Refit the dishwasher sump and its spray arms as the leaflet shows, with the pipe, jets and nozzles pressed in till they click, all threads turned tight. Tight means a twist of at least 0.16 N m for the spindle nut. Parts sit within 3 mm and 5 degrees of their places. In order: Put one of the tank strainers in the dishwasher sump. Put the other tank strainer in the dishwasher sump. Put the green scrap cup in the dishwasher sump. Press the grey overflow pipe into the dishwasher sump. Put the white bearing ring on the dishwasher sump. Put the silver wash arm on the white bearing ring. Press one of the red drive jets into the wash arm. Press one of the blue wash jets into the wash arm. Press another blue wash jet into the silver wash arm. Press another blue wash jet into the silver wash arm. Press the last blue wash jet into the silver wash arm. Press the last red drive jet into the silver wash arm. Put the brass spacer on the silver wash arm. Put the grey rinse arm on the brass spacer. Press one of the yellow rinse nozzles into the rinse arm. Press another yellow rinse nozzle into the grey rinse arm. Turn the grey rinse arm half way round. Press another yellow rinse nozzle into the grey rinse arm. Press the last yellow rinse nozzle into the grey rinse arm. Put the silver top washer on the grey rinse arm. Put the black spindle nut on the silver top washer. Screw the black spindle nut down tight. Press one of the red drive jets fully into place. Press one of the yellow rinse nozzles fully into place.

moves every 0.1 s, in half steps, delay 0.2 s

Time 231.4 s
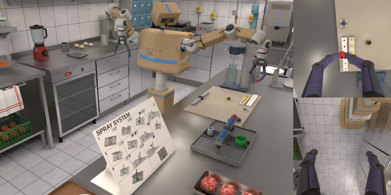C523 R455621740500600500582500443126t500426646i500574647e431546792 L689643658493599490419500558012t500514645i500486646e649570701

hold
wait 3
B503500500
B507500500
B510500500
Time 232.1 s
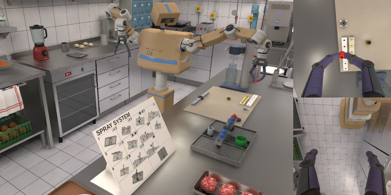C523 R455621740500600500582500443126t500426646i500574647e431546792 L689643658493599490419500558012t500514645i500486646e649570701

B514500500
B518500500
B521500500
B525500500
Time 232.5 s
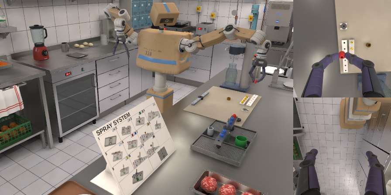C523 R452621736500600500582500443126t500426646i500574647e429546788 L687643654493599490419500558012t500514645i500486646e647570698

B528500500
B532500500
B534500500
B537500501
